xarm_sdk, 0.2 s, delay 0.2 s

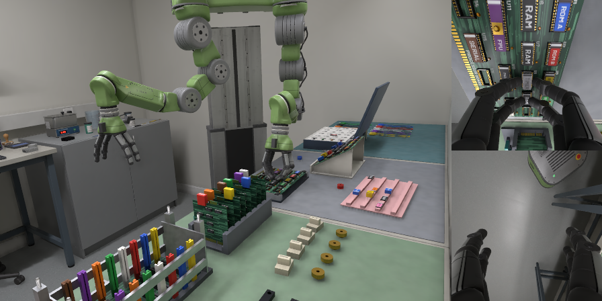R 227 -519 140, 0 0 -100, 57 82 0, 126, tips 18 -74 147, 18 74 147, -18 74 147, -18 -74 147. L 358 20 43, 14 -16 -98, 72 69 -1, 15, tips 18 16 146, 18 -15 147, -18 -9 144, -18 10 145. Base. Camera 1348 -353 425, -95 19 -26, 21 98 -6
right.set_servo_cartesian([227.5, -519.0, 140.3, -180.0, -0.2, 145.1])
right.set_gripper_position(850)
right.move_thumb(18.4, -73.8, 146.7)
right.move_index(18.4, 73.7, 146.7)
right.move_middle(-18.4, 73.7, 146.7)
right.move_ring(-18.4, -73.7, 146.7)
left.set_servo_cartesian([358.1, 20.3, 43.1, -179.5, 12.0, 133.7])
left.set_gripper_position(99)
left.move_thumb(18.4, 15.5, 146.4)
left.move_index(18.4, -15.2, 146.5)
left.move_middle(-18.4, -9.1, 144.5)
left.move_ring(-18.4, 10.5, 144.5)
base.move(0.0, 0.0, 0.0)

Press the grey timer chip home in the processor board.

right.set_servo_cartesian([227.7, -519.2, 140.2, -179.9, -0.2, 145.1])
right.move_middle(-18.4, 73.6, 146.7)
left.set_servo_cartesian([358.0, 20.4, 42.0, -179.5, 12.0, 133.7])
left.set_gripper_position(168)
left.move_thumb(18.4, 19.8, 146.3)
left.move_index(18.4, -20.3, 147.1)
left.move_middle(-18.4, -11.2, 144.5)
left.move_ring(-18.4, 12.6, 144.5)
base.move(0.0, -0.1, 0.0)
